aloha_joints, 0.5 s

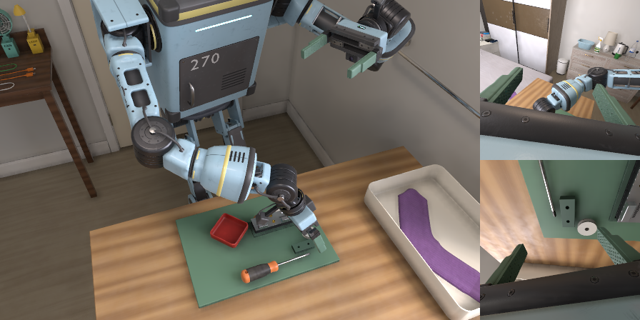R joints 86 14 -89 65 75 -55 -35, 599 -20 92, 24 32 -92, -97 9 -22, 110. L joints 77 33 -32 107 -78 56 -25, 492 51 528, 20 -97 -13, -98 -19 -8, 110. Torso joints 481. Base. Camera 993 -451 942, -61 35 -72, 51 86 -1
[1.351, 0.581, -0.559, 1.874, -1.355, 0.976, -0.429, 1.00, 1.510, 0.251, -1.561, 1.139, 1.309, -0.958, -0.613, 1.00, 0.481, 0.000, 0.000, 0.000]

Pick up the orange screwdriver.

[1.350, 0.581, -0.559, 1.874, -1.355, 0.976, -0.430, 1.00, 1.658, 0.252, -1.767, 1.051, 1.537, -1.136, -0.664, 1.00, 0.481, 0.000, 0.000, 0.000]
